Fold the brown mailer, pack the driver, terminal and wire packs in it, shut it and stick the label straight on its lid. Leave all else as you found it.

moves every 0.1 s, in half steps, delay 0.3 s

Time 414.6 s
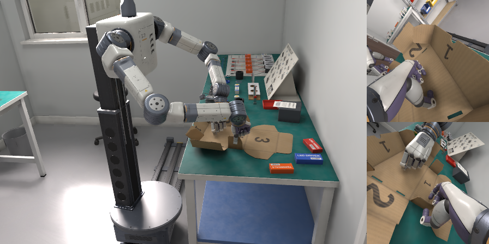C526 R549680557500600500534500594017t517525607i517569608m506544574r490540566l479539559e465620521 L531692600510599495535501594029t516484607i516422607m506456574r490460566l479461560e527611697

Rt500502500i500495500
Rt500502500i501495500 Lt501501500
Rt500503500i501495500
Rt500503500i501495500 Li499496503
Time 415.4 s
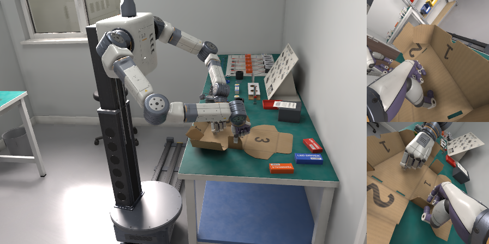C526 R549680557500600500534500594003t517533607i519557608m506544574r490540566l479539559e465620521 L531692600510599495535501594029t516484607i516422607m506456574r490460566l479461560e527611697

Rt500504499
Rt500501499 Li499495503
Rt501507496i502492495m500500499r500500499l500500499
Rt502514491i503485489m500500497r500500497l500500498
Rt503520486i504480483l501500497 Lt501500500
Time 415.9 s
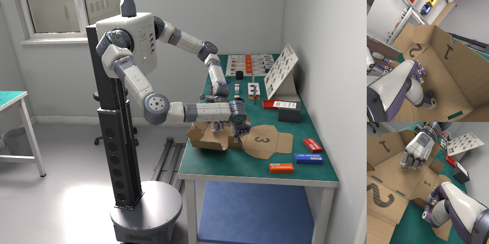C526 R549680557500600500534500594000t517536607i519552609m506544574r490540566l479539559e465620521 L531692599510599495535502594030t516484607i516423608m506456574r490460566l479461560e527611697

R497502503497500495500m500500497r500500497
R491498504494500485500t503521486i504480483m500500497r500500497l501501497
R483494508490500474500t504520487m500500497
R478492509488500466500m500500497r500500497l500500498
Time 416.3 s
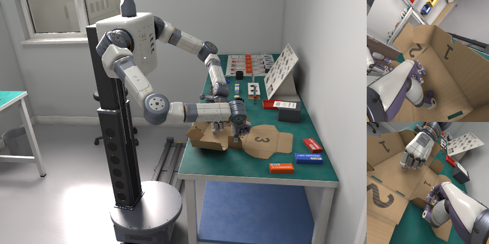C526 R549680557500600500534500594000t517537606i520551608m506544571r490540564l479539557e465620521 L531692600510599495535502594029t516484607i516423608m506456574r490460566l479461560e527611697

R472492511487500462500m500500497r500501497l500500498
R469494509487500462500e430506465 Lt500499500
R467496510488500468500m500500497r500501497l500501498
R466498512490500476500
